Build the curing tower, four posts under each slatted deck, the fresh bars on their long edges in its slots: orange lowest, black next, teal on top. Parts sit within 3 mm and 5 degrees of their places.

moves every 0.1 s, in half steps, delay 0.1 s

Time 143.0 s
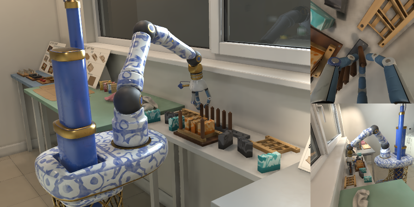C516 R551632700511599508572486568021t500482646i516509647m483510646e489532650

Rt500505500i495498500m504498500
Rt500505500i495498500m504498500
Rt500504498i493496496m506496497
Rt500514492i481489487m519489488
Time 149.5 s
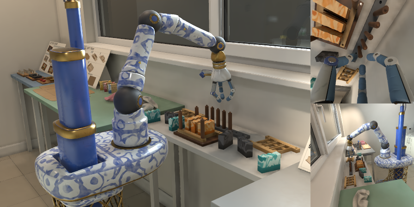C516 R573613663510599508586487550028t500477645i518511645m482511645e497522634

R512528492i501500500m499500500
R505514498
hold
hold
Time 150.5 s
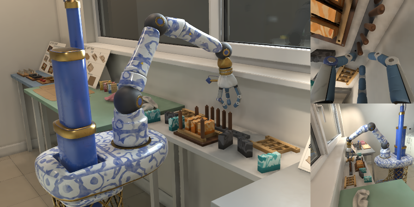C516 R580619660511599508587486547035t500475646i522513646m478513646e502524635

R501544498
R501542498
R499536497
R498526499t500502500i498499500m502499500
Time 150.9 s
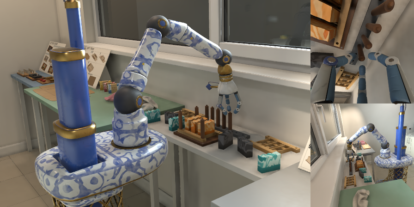C516 R580627660511599508587486547035t500475646i522513646m478513646e504527637

R500518500t500504500i496498500m504498500
R500510500t500504500
R500504500t500504500i496498500m504498500
Rt500504500i496498500m504498500
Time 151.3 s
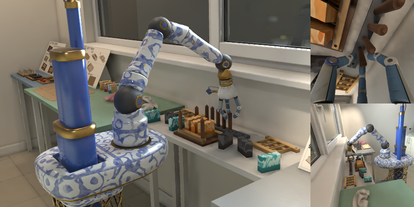C516 R580632660511599508587486547028t500478646i519511647m481511646e506528638

Rt500504500i496498500m504498500
Rt500504500i496497500m504498500
Rt500504500i496497500m504497500
Rt500504500i496497500m504497500
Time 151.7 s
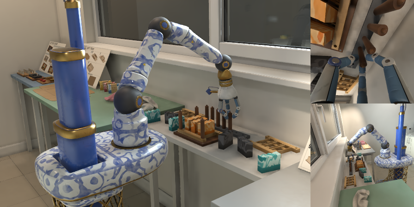C516 R580632660511599508587486547019t500482646i515509647m485509647e506528638

Rt500505500i495497500m504497500
Rt500508496i488493493m512493493
Rt500518489i477487483m523487483
Rt500525483i469482473m531482473
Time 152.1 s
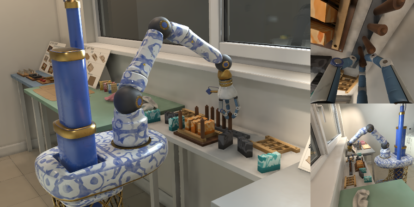C516 R580632660511599508587486547015t500485647i513507648m486508648e506528638

R500496500i470483475m530483475
R500476500t500523485i471484476
R495454496m529483476
R476436478
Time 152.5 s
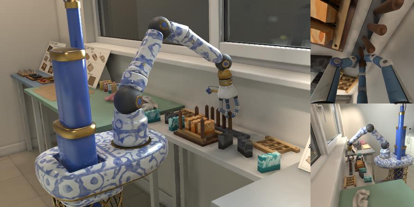C516 R580631660511599508587486547011t500486645i512506646m488507646e505527637

R456432459
R437454441e442450450
R433484435497502501500e448458450
R453516456e474480473
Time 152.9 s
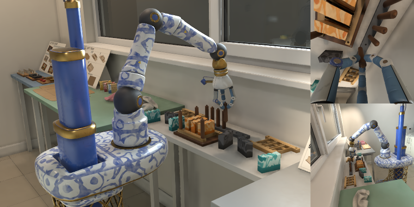C516 R574619654512599509587485547011t500486645i512506646m488507646e495518628

R477538481
R493534495
R499516497
R499504497
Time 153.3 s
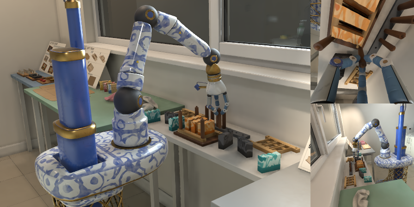C516 R566623646512599507588486546011t500486645i511506646m488507646e493516626

R500502500
hold
hold
hold
R501508503499500504500
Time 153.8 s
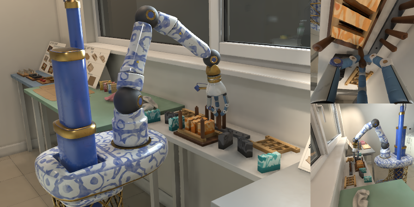C516 R566624646511599507588487546011t500486645i511506646m488507646e493516626

R503516503498500506500
R504516501
R500510500499498502500
R498508499
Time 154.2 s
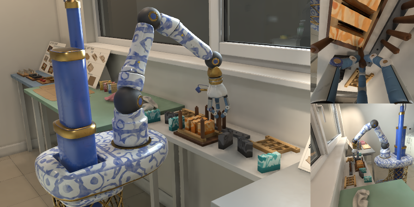C516 R566627646509599506588489547011t500486645i511506646m488507646e495518628

R500508500
R500506500
R498504499
hold
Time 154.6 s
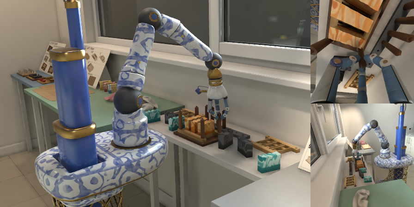C516 R566628646508599506588490547011t500486645i511506646m488507646e496518629

R500500500
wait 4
R502500501
R502504501
R500506500t500517490i477487483m524487483
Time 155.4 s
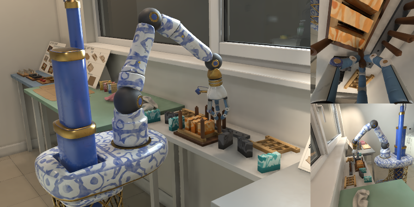C516 R566629646508599506588490547011t500486645i511506646m488507646e496518629

Rt500506497i491495495m509495495
Rt500499500i501500500m499500500
R500502500t500499500i501501500m499501500
Rt500498500i501501500m499501500
Rt500498500i501501500m499501500
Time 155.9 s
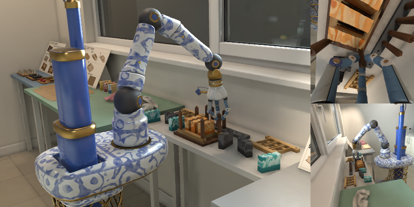C516 R566629646508599506588490547015t500484646i513507646m486508646e496519629

Rt500494500i506503500m495503500
Rt500488501i512507500m488506500
Rt500489501m489506500
hold
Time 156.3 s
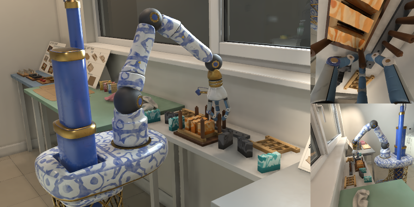C516 R566630646508599506588490547026t500478646i518510646m482511646e497519629

Rt500496500
hold
R500496500t500499500
R500474500
